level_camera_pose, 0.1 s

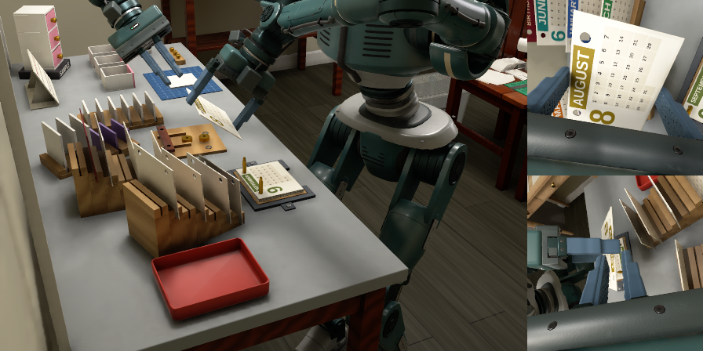R -173 409 1072, 61 68 -41, -79 48 -37, 16. L -93 481 1065, -60 78 -18, 74 63 24, 99. Base. Camera 1464, 0 51 86, 100 0 0
R457602518561568459421548463016 L477620516440578482574563524099 B500500500

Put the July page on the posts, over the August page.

R462611514554573458418534454016 L487626521454588486583548529093
